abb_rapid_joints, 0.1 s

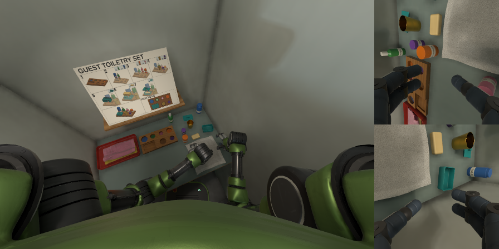R joints 9 -15 113 0 -98 -31, 443 -234 982, 59 24 -77, 71 29 64, 43, tips 0 -31 146, 12 30 147, -12 30 147. L joints -56 -3 101 0 -98 78, 368 -49 981, 59 24 -77, -71 -28 -64, 43, tips 0 30 146, 12 -30 146, -12 -30 147. Torso joints 821. Base. Head 0 60. Camera 98 -2 1810, 50 0 -87, 0 -100 0
T_ROB_R: MoveAbsJ [9.1,-15.0,112.6,-0.1,-97.6,-31.1], vmax, fine, tool0;
T_ROB_R: g_MoveTo 43.5;
T_ROB_R: Set_thumb [0.0,-30.9,145.8];
T_ROB_R: Set_index [11.5,29.7,146.7];
T_ROB_R: Set_middle [-11.5,29.6,147.0];
T_ROB_L: MoveAbsJ [-55.8,-2.7,100.9,0.2,-98.2,77.6], vmax, fine, tool0;
T_ROB_L: g_MoveTo 43.2;
T_ROB_L: Set_thumb [0.0,30.4,145.9];
T_ROB_L: Set_index [11.5,-29.8,146.5];
T_ROB_L: Set_middle [-11.5,-30.1,146.8];
Set_torso [821.4];
Set_base [0.0,0.0,0.0];
Set_head [0.1,60.2];

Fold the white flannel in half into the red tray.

T_ROB_R: MoveAbsJ [9.0,-15.0,112.6,-0.2,-97.7,-31.0], vmax, fine, tool0;
T_ROB_R: g_MoveTo 43.8;
T_ROB_R: Set_thumb [0.0,-30.7,145.8];
T_ROB_R: Set_index [11.5,29.5,146.7];
T_ROB_L: MoveAbsJ [-55.7,-2.8,101.0,0.3,-98.2,77.5], vmax, fine, tool0;
T_ROB_L: g_MoveTo 43.3;
T_ROB_L: Set_thumb [0.0,29.8,145.9];
T_ROB_L: Set_index [11.5,-29.6,146.2];
T_ROB_L: Set_middle [-11.5,-29.7,146.1];
Set_base [0.1,-1.0,-0.8];
Set_head [0.2,60.2];
